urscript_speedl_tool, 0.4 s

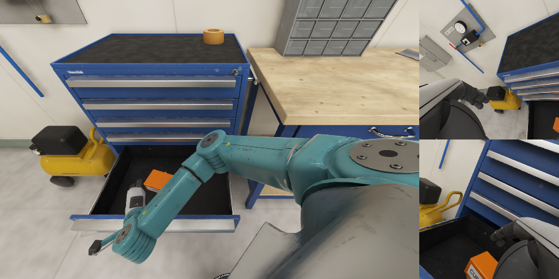R -263 538 206, -36 91 21, -15 -28 95, 96, tips 15 -16 121, 21 110 122, 4 110 123. L -202 -121 150, 0 100 0, 71 0 -71, 96, tips 15 12 123, 21 -106 124, 4 -106 125. Head -45 46. Camera 789, 0 72 70, 100 0 0

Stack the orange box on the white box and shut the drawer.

speedl(in_tool([0.083, -0.196, -0.035, -0.07, -0.19, -0.70]), a=5) # right
rq_move(0) # right
set_thumb([0.000, 0.000, 0.000]) # right
set_index([0.000, 0.000, 0.000]) # right
set_middle([0.000, 0.000, 0.000]) # right
speedl(in_tool([0.000, 0.000, 0.000, 0.00, 0.00, 0.00]), a=5) # left
rq_move(0) # left
set_thumb([0.000, 0.000, 0.000]) # left
set_index([0.000, 0.000, 0.000]) # left
set_middle([0.000, 0.000, 0.000]) # left
set_head([0.00, 0.00])
